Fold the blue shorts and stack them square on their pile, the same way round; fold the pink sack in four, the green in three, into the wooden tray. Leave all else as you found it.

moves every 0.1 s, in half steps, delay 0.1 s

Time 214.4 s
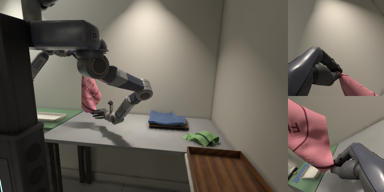C512 R411594529402516511511496599000t515544625i522552626m506551626r487547622l472548609e500535459 L390503547553569549450572453000t514458624i522451625m506452626r487453622l472451609e309549487

R549484489503500478500 L465522496497498502500
R549484489503500478500e529448486 L466524498498498504500
R547482490502500476500 L465526496495496504500
R546480491502500476500 L465528496495496504500
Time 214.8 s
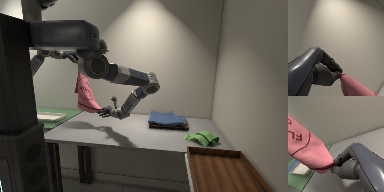C512 R422591527406533512510492599000t515544625i522552626m506551626r487547622l472548609e507525455 L383508547550571549449570450000t514458624i522451625m506452626r487453622l472451609e306553481

R547476490505500476500 L465530496497496502500
R546474491505500476500 L466532495498496504500
R543472491503500478500 L468534494498496504500
R540472490502502476500 L471536494495496504500
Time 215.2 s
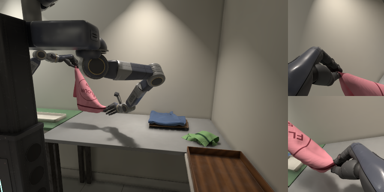C512 R432587526414549514508487599000t515545625i522552626m506551626r487547622l472548609e512514449 L375515546547574549449567446000t514458624i522451625m506452626r487453622l472451609e305558475

R540470493504502475500e512452479 L472540493495496504500
R537468493505500476500 L474542492497496502500
R535466494503500478500 L474542492497496502500
R534464495502500476500 L476544491496496505500e502524462
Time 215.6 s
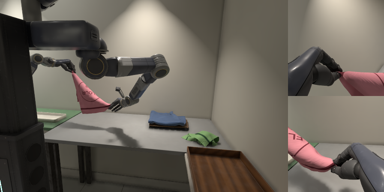C512 R443580524425565516507482598000t515545625i522552626m506551626r487547622l472548609e515503444 L368526545544576548450565443000t514458624i522451625m506452626r487453622l472451609e306565467

R531462495504500475500 L480546490496496505500e506524461
R526460496505500476500 L483548490497496502500e513526461
R525460497503502478500 L487548489497496502500
R522460496503502478500 L492548489496496505500
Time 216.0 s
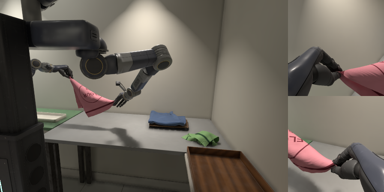C512 R449573524437575519504479598000t515545624i522552626m506551626r487547622l472548609e516495437 L365535543541578547450562440000t514458624i522451625m506452626r487453622l472451609e309571458

R519462499503500478500 L493548488496496505500
R516462498503500478500 L496548488497496502500
R513460498503500478500 L496548488497496502500
R512460499503502478500 L496548488495496504500
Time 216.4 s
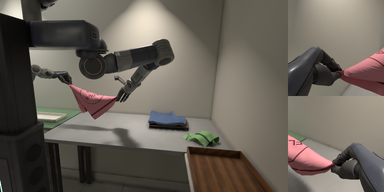C512 R454564524453585521500476597000t515545624i523552626m506552626r487547622l472548609e517492430 L364547541537580547450559437000t514458624i522451625m506452626r487453622l472451609e316576449

R510464500503502480500 L496544488
R507470500502500486500 L496536491500498503500
R503478500502500489500 L497526492500498503500
R500484500501500492500 L498518494498498501500
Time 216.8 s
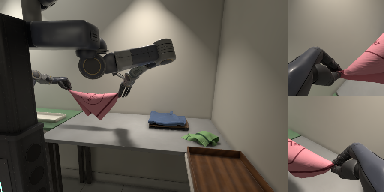C512 R457558524462590523498474597000t515545624i523552626m506552626r487547622l472548609e517491427 L363555539535582546450558435000t514458624i522451625m506452626r487453622l472451609e322579442

L499510496
R499496498
hold
hold
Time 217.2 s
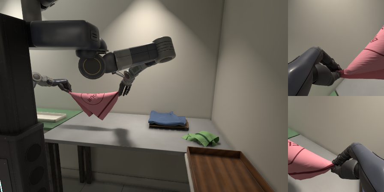C512 R457557525465591524497474597000t515545624i523552626m506553626r487547622l472548609e517490427 L363557539534582546451557435000t514458624i522451625m506452626r487453622l472451609e323580441

hold
hold
hold
R498500497
hold
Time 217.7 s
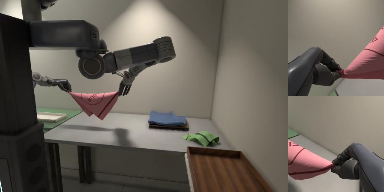C512 R457557525465591524497474597000t515545624i523552626m506553626r487547622l472548609e517490427 L363557539534582546451557435000t514458624i522451625m506452626r487453622l472451609e323580441

hold
hold
hold
hold
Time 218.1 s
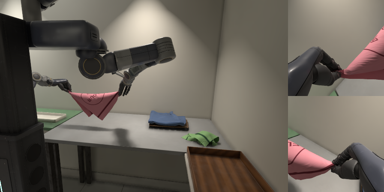C512 R457557525465591523497474597000t515545624i523552626m506553626r487547622l472548609e517490427 L363557539534582546451557435000t514458624i522451625m506452626r487453622l472451609e323580441

hold
hold
R498504501500500497500 L498506501
R498510504502502496500 L501512504
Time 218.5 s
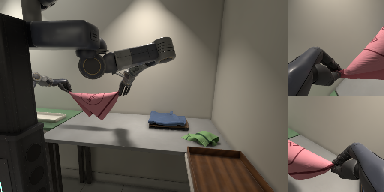C512 R457557525465591524497474597000t515545624i523552626m506553626r487547622l472548609e518491427 L363557539534582546451557435000t514458624i522451625m506452626r487453622l472451609e324580441

R498518507504502495500 L500520507
R500524510505502494500 L500526510
R501530514504504492500 L501532514
R500534517504504492500 L503536518
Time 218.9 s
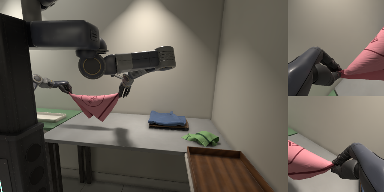C512 R457562527469591527498471596000t515545624i523552626m506553626r487547622l472548609e519504428 L364562541534582546451557435000t514458624i522451625m506452626r487453622l472451609e325580440

R501536519504502492500 L504536522
R501534522502502493500 L502534523500498500500
R502534523501502494500 L503532525
R502532526501502494500 L504530526498498501500
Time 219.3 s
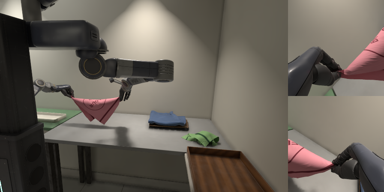C512 R458570532474592529498470595000t515546624i523552626m506553627r487547622l472548609e518515432 L365570546534582546451557434000t514458624i522451625m506452626r487453622l472451609e326580440

R503530528 L503528528498496501500
R504528529502502496500 L502526530497496502500e480492520
R505528531501502494500 L504526532497496502500e477490527
R504526532 L504524532497494502500
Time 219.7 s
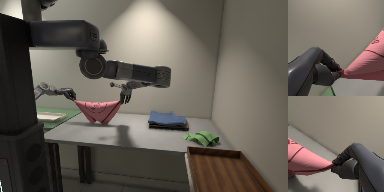C512 R459577539478593530498469595000t515546624i523552626m506553627r487547622l472548609e516521437 L366577553532583545452555432000t514458624i522451625m506452626r487453622l472451609e322579445

R505526534500500497500 L506526532497494502500
R506528532500502497500 L506524532497496502500
R505528531500502497500e485512533 L504524532497496502500
R504526532500500497500 L504526532498496504500
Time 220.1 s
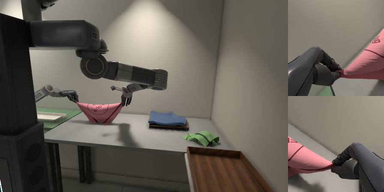C512 R460584547480593530498469595000t515546624i523552626m506553627r487547622l472548609e513524444 L367582561529585543453552429000t514458624i522451625m506452626r487453622l472451609e320577451

R504528532500500497500 L505526531497496502500
R504528529500502497500 L504526529498496501500
R504528529501502494500 L504526529498496501500
R504528529 L504528529498496501500
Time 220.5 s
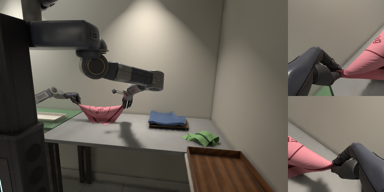C512 R461590554482594530498470595000t515546624i523552626m506553627r487547622l472548609e509527450 L368589568527587542454550426000t514458624i522451625m506452626r487453622l472451609e319575457

R504530529500502497500 L505528531498496501500
R505530531500502497500 L505526531498496501500
R505528531 L504526529497496502500
R504528529500502497500 L504528529
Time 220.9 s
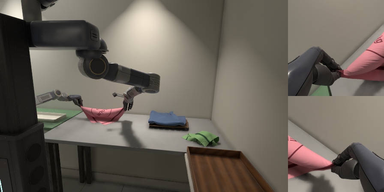C512 R462597561484594530498469595000t515546624i523552626m506553627r487547622l472548609e505530456 L369595575525588541456548424000t514458624i522451625m506452626r487453622l472451609e319572463

R504528529501502494500 L504526529498498501500
R504528529 L504526529500496503500
R503524525 L503524525
R504520519 L503518520498498501500
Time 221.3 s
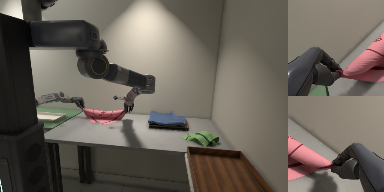C512 R463604568487594530498469595000t515546624i523552626m506553627r487547622l472548609e499532463 L370602582522589540457546423000t514458624i522451625m506452626r487453622l472451609e320570470

R502514513500500497500 L503512515
R501508509 L501508509
R501504504 L501506502
hold
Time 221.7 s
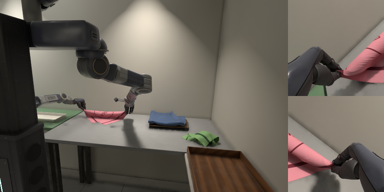C512 R464607571488595530498469595000t515546624i523552626m506553627r487547622l472548609e497531466 L371605586522589540457545422000t514458624i522451625m506452626r487453622l472451609e321568472

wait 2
L499498498
hold
Rt505535480l500501500
Rt504523488i497486494m498494496r500505501l499506501
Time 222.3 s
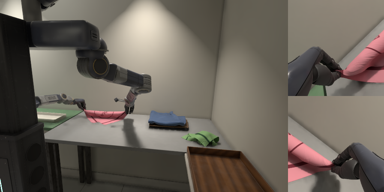C512 R464607572488595530498469595000t515546624i523552626m506553627r487547622l472549609e497531466 L371605586522589540457546422000t514458624i522451625m506452626r487453622l472451609e321568473

Rt501499498i498504500m498508499r500513501l499515501
Rt501480500i499514499m499514499r500521500l500520500
Rt502477501i500517500
Rt501479501i500515499m500511500r500510499l501508499
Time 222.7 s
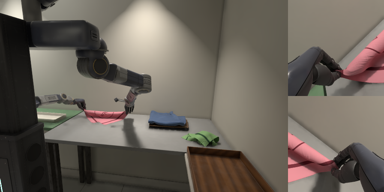C512 R464607572488595530498469595018t515531624i521564626m504565625r487566622l472568610e497531466 L371605586522589540457546422000t514458624i522451625m506452626r487453622l472451609e321568473

Rt500492500i500506499m500505500l501504499
Rt500499500i500500499
hold
hold
Rt500501500
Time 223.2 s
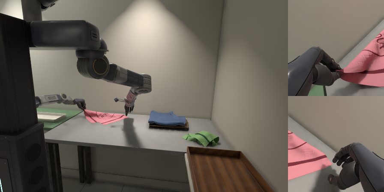C512 R464607572488595530498469595030t515524624i521569625m504570625r487570622l472572609e497531466 L371605586522589540457546422000t514458624i522451625m506452626r487453622l472451609e321568473

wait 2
R491498491499502498500
R483498487497502500500t500499500i500501500m500501500r500501500l500501500
R477498482494502499500
R471496477492502496500t500497500i500503500m500502500r500503500l500502500e500498503
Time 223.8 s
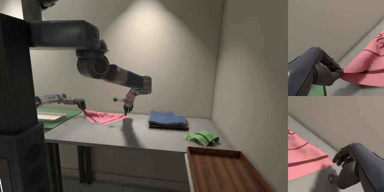C512 R461607569489595528499472596032t515524624i521570625m504570625r487571622l472573609e497533464 L371605586522589540457546422000t514458624i522451625m506452626r487453622l472451609e321568473

R460498472491502494500t500498500r500502500e497500502
R453498470491502494500t500497500i500503500m500503500r500503500l500503500
R451496467489502495500m500502500
R451498467489502495500t500497500i500502500m500503500r500502500l500503500
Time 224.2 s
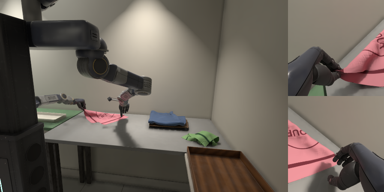C512 R452606563493597521499479598038t515521624i521573625m504573625r487574622l472575609e497534464 L371605586522589540457546422000t514458624i522451625m506452626r487453622l472451609e321568473

R453498470490502497500t500498500
R453498470490502497500t500498500i500502500r500502500l500502500
R453498470492502496500e486496518
R452500471492500496500
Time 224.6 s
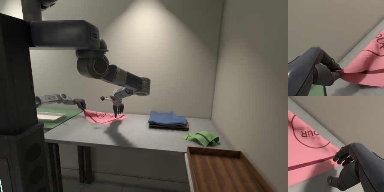C512 R442606556496599515501485599042t515519624i521575625m504575625r487576622l472578609e494535466 L371605586522589540457546422000t514458624i522451625m506452626r487453622l472451609e321568473

R452504471490500497500
R453508473490502497500
R453514473493502498500
R453516473493502498500
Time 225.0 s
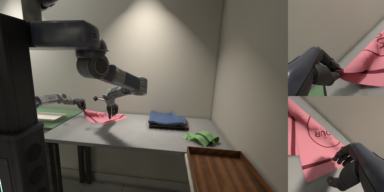C512 R432608550499600509501491600042t515518624i521576625m504575625r487576622l472578609e490536470 L371605586522589540457546422000t514458624i522451625m506452626r487453622l472451609e321568473

R459516475493502498500
R467514482494500499500e477502517
R475512486496500501500
R485508489497500500500
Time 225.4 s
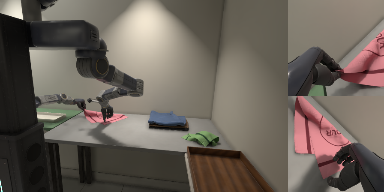C512 R424612546500600504502496600042t515518624i521576625m504575625r487576622l472578609e485538472 L370605586522589540457546422000t514458624i522451625m506452626r487453622l472451609e321568473

R492504493
hold
R500498497
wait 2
R502502499
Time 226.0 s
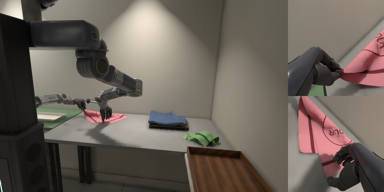C512 R423612545500600504502496600042t515518624i521576625m504575625r487576622l472578609e485538473 L371605586522589540457546422000t514458624i522451625m506452626r487453622l472451609e321568473

R502506499
R502510499
R502512499
R503512500
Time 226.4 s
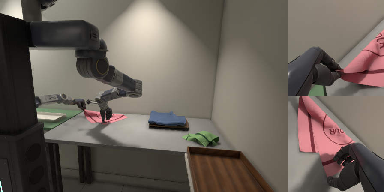C512 R424615545500600503502497600042t515518624i521576625m504575625r487576622l472578609e484540472 L371605586522589540457546422000t514458624i522451625m506452626r487453622l472451609e321568473

R503512500
R503510500
R502506499
R500502497
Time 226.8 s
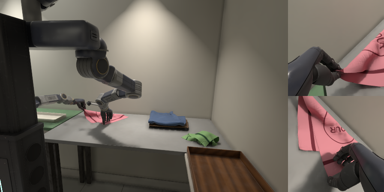C512 R424617546500600504502496600042t515518624i521576625m504575625r487576622l472578609e484541472 L371605586522589540457546422000t514458624i522451625m506452626r487453622l472451609e321568473

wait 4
R502498499
hold
hold
hold
R500502497
R500508497
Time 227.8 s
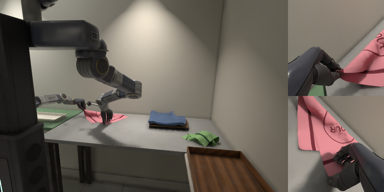C512 R424617546500600504502496600042t515518624i521576625m504575625r487576622l472578609e484541472 L371605586522589540457546422000t514458624i522451625m506452626r487453622l472451609e321568473

R502512499
R502512499
R499510498
hold
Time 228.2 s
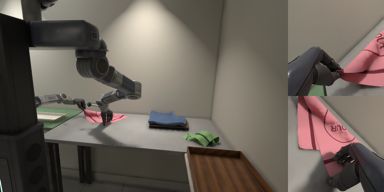C512 R424619546500600504502496600043t515518624i521576625m504575625r487576622l472578609e483542472 L370605586522589540457546422000t514458624i522451625m506452626r487453622l472451609e321568473

R500508497
hold
R500506497
Rt501501501
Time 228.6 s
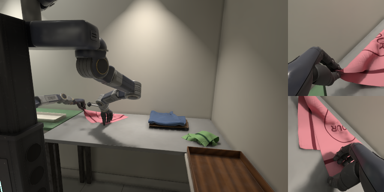C512 R424619546500600503502497600043t514518624i521576625m504575625r487576622l472578609e483542472 L371605586522589540457546422000t514458624i522451625m506452626r487453622l472451609e321568473

R500506497502500499500t502501501
hold
R500506497
Rt502501500
hold
R500506497499500498500
R500506497494500499500
R502504499493500500500t501503500m500499500r500494500l500494500
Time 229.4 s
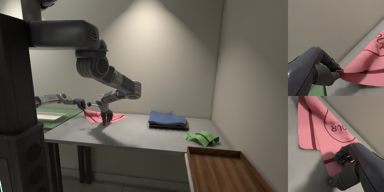C512 R424619546500600502501498600042t515519625i521576625m504575625r487576622l472578609e482541472 L371605586522589540457546422000t514458624i522451625m506452626r487453622l472451609e321568473

Rt501508499i500497500m500498500
R500504497t500514497i500493499m500496499
Rt500514497i500493499m500495499r500498500l500498500
Rt501513497i500492499m500495499r500497500l500498500
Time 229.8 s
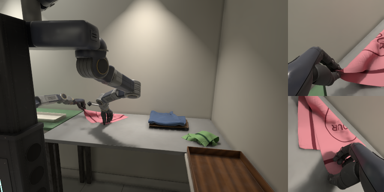C512 R424619546500600499502501600028t516529623i521571624m504572624r487570622l472572609e482541473 L370605586522589540457546422000t514458624i522451625m506452626r487453622l472451609e321568473

Rt500506499m500496500r500497500l500497500
R499504496t500500501i500497500r500496500l500496500
Rt499496502i500500501r500496500l500496500
Rt500495502m500499501l500496500
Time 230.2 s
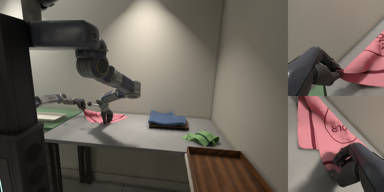C512 R424619546500600500502500600016t516536622i521566624m504567624r487566622l472568609e482541473 L370605586522589540457546422000t514458624i522451625m506452626r487453622l472451609e321568473

R499506496t500496501r500497500
Rt500496501i500501501r500499500
Rt500495501i500503501m500501501r500502500l500503500
R501506494t500494501i500504501m500503501r500506500l500506500
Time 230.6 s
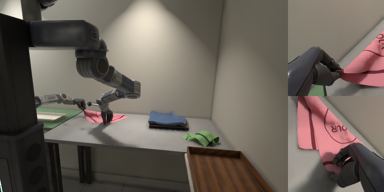C512 R424619547500600500502500600021t515530624i521565625m504567625r487564622l472566609e482541473 L371605586522589540457546422000t514458624i522451625m506452626r487453622l472451609e321568473

Rt500494501r500506500l500506500
R499504496t499494501i500505501m500503501
Ri500505501m500503501
R500506497t499495500i500505501
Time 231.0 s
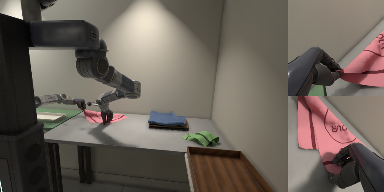C512 R424619546500600500502500600028t515525625i521568625m504569625r487570622l472572609e482541473 L371605586522589540457546422000t514458624i522451625m506452626r487453622l472451609e321568473

Rm500503501
Rt500499500i500502501m500501501r500498500l501498500
Rt501505499i500501500r500494500l501494500
Rt501512498i500497499m500498499
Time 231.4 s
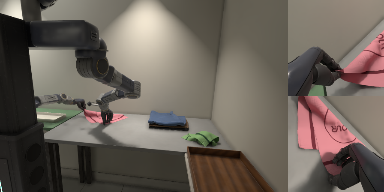C512 R424619546500600500501500600029t515524624i521568625m504568625r487567622l473569609e482541473 L370605586522589540457546422000t514458624i522451625m506452626r487453622l472451609e321568473

Rt501517496i500494498m500497499
R501504494t502521494i500490498m500495499
Rt502518494i500490498m500495499
R501504494t502516493i500490497m500494498r500498500l500498500
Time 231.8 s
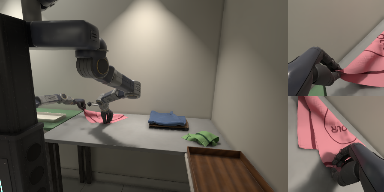C512 R424619546500600499502501600001t517545619i521559623m504563623r487564622l473566609e482541473 L371605586522589540457546422000t514458624i522451625m506452626r487453622l472451609e321568473

R499504496t501508497i500493498m500495499r500496500l500496500
Rt500504499i499494499m500497500
Rt500500501i499496500m500499501r500497500l500497500
R500506497t499497502i500498500m500500501r500497500l500497500
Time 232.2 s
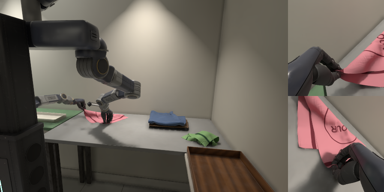C512 R424619546500600500502500600000t516546619i520559624m504560623r487560622l473562609e482541473 L370605586522589540457546422000t514458624i522451625m506452626r487453622l472451609e321568473

Rt499495502
Rt500495502i500499500m500501501
Rt500494502i500502501r500502500l500502500
R501504494t500493503i500505502m500503502r501500500l499500500
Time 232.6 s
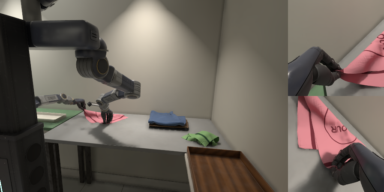C512 R424619547500600500502500600003t516540622i521557623m504559624r487558622l473560609e482541473 L370605586522589540457546422000t514458624i522451625m506452626r487453622l472451609e321568473

Rt500501500i500502501m500501501r500499500l500499500
Rt501509497i500498499m500499500
Rt501511497m500498500
Rt501513495i500494498m500497499
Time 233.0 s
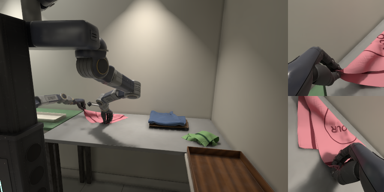C512 R424619546500600500501500600000t516543621i521558623m504558624r487557622l473559609e482541473 L370605586522589540457546422000t514458624i522451625m506452626r487453622l472451609e321568473

Rt502516493i500492498m500496499
R499504496t503523488i499487496m500494498r500499500l500499500
Rt503523488i499486495
Rt504524487i499484494m500495498r500498500l500498500
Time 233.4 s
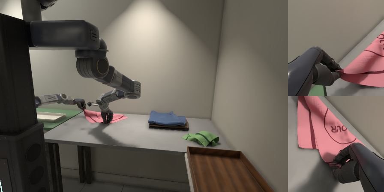C512 R424619546500600500502500600000t515547621i521558624m504555623r487556622l473558609e482541473 L371605586522589540457546422000t514458624i522451625m506452626r487453622l472451609e321568473

Rt504524486m500494498
Rt504525486i499483493r500498500l500498500
Rm501494498
hold
Ri500482493r500499500l500499500
Rm500494497
